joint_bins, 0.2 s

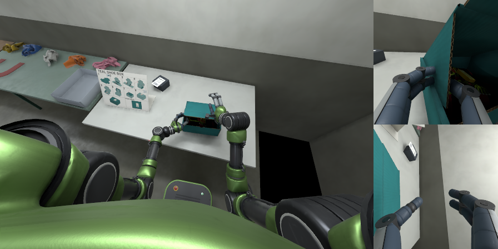R joints -15 0 131 10 -91 -5, 575 -39 1137, 88 44 -16, 18 0 98, 51, tips 0 -35 145, 12 33 146, -12 34 147. L joints 6 -5 83 91 -64 -7, 601 119 914, 94 -31 -10, -32 -95 0, 0, tips 0 8 143, 12 -8 144, -12 -8 145. Torso joints 679. Base. Camera 96 13 1669, 50 9 -86, 18 -98 0

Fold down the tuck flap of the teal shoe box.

111 121 125 117 140 140 104 128 128 128 128 128 128 128 128 128 128 128 128 128 128 128 0 128 128 128 128 128 128 128 128 128 128 128 128 128
